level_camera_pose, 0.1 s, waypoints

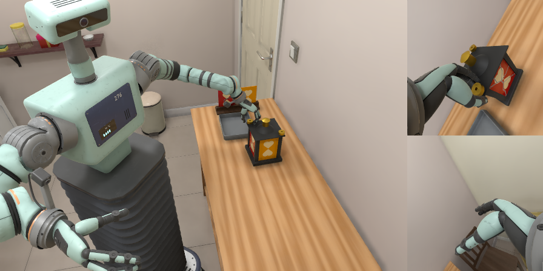R -150 426 270, 90 27 35, 36 -1 -93, 81, tips 13 -10 103, 18 89 104, 3 90 105. L 163 831 1106, -1 100 1, -97 -2 24, 34, tips 13 -16 105, 20 -62 105, 5 -62 105. Base. Camera 1008, -4 63 77, 100 6 0
R462607317590527535536499407081t500500500i500500500m500500500 L541708527499600501403498524034t500500500i500500500m500500500 B500500500

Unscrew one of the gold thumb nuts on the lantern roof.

R462607317590527535536500407081 L541708527499600501417498556033i501500500
